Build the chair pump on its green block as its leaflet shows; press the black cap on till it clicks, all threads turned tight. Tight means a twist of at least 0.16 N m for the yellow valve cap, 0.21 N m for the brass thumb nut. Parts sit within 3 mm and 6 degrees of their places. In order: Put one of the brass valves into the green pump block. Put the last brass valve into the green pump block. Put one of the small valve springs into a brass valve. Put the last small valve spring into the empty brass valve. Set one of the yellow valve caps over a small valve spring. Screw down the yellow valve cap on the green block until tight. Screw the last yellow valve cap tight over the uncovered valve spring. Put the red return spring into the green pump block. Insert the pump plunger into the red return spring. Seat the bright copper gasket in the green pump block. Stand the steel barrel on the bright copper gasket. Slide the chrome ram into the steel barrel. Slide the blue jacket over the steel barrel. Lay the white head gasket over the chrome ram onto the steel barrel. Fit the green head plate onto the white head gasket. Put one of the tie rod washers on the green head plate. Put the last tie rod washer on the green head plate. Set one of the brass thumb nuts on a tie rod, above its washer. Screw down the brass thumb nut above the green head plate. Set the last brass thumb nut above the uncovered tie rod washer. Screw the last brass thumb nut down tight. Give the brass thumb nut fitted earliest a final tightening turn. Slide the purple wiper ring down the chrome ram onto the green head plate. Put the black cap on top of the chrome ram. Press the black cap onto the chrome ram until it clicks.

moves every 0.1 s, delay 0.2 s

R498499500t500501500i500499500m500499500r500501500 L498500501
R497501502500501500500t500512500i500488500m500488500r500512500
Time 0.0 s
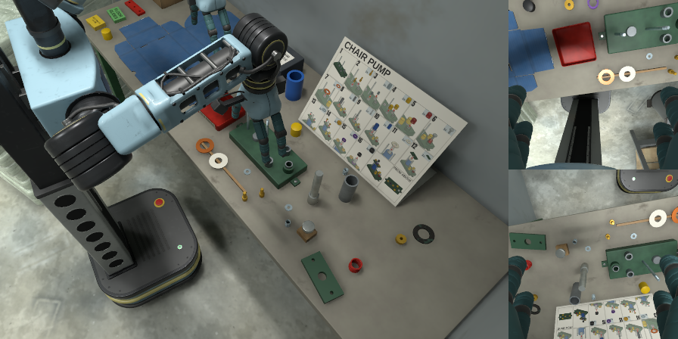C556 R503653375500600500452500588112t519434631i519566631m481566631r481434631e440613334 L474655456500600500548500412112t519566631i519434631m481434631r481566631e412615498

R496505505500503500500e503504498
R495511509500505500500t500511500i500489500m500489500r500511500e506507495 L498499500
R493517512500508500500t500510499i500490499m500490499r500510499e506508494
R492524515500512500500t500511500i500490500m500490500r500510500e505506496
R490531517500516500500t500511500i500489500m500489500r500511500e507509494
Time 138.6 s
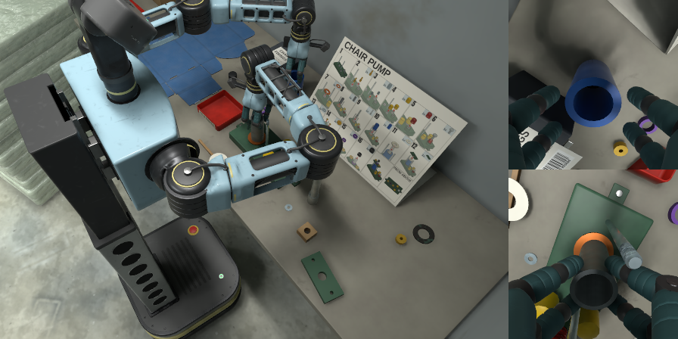C556 R503719440500600500546500589018t519484631i519518631m481518631r481483631e534665370 L535720494500600500476500403057t518537631i519463631m481463631r481536631e459663488

Rt499490500i500508500m500508500r500491500
Rt499494500i500505500m500506500r500494500
Ri500501500m500502500r500498500
R500494499m500499500
R500484499
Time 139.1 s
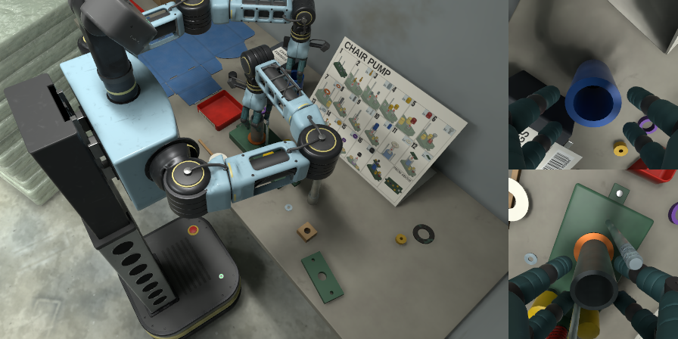C556 R503719440500600499546500589036t518474631i519526631m481526631r481475631e534665370 L535720494500600500476500403057t518537631i519463631m481463631r481536631e459663488

R500469499t500502500i500497500m500497500r500503500
R499454498t500507499i500490498m500490498r500511498
R502450488t500503499i500495499m500495499r500505499
R507454470500499501500t500508497i500487496m500487496r500513496
R515467451t500498501i500504501m500504501r500495501e512489454
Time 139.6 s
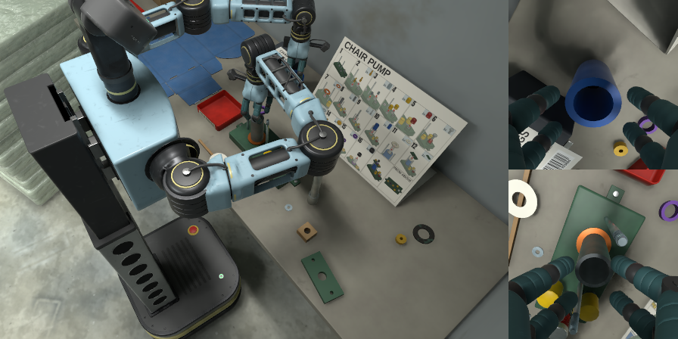C556 R504709440501600500546500589027t518478631i519521630m481521630r481480630e534662370 L535720494500600500476500403057t518537631i519463631m481463631r481536631e459663488

R522480435e513495435
R529491428500499500500e509500424
R535499426e502505419
R543504430e494507419
R550506436
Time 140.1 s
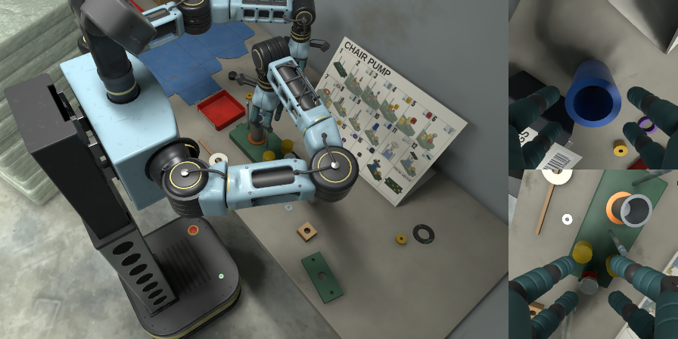C556 R511698418500600501545499589029t518477631i519522631m481522631r481477631e538657351 L535720494500600500476500403057t518537631i519463631m481463631r481536631e459663488

R557507443498499500500
R561506450
R560507457
R554509465
R542512475
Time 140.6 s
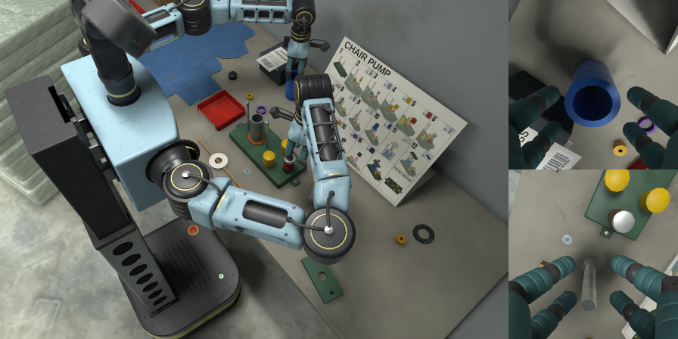C556 R533700394499600501544500590030t518477631i519523631m481523631r481476631e533661321 L535720494500600500476500403057t518537631i519463631m481463631r481536631e459663488

R528514484
R515513492
R505508496500500499500
hold
hold
